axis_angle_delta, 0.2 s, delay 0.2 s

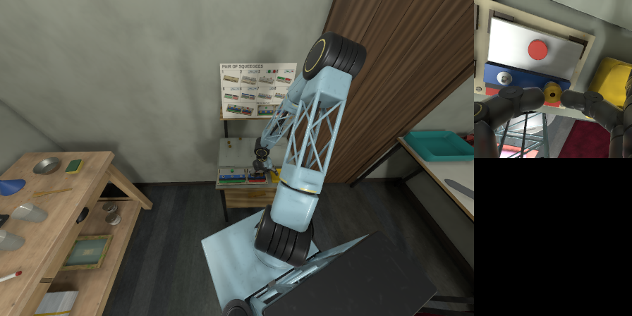R 456 -224 50, -2 -11 -99, -17 -98 11, 17, tips 0 -22 158, 30 102 174, 0 19 161, -30 95 176. Camera 9 171 936, 57 -27 -78, -43 -90 0

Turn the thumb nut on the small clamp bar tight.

position: 0.1 -0.1 0.0; rotation: 0.00 -0.01 -1.00 45.8; gripper: 0.2; thumb: 0.0 0.7 -0.3; index: 0.0 0.5 -0.4; middle: 0.0 -1.2 -0.6; ring: 0.0 -0.1 0.0
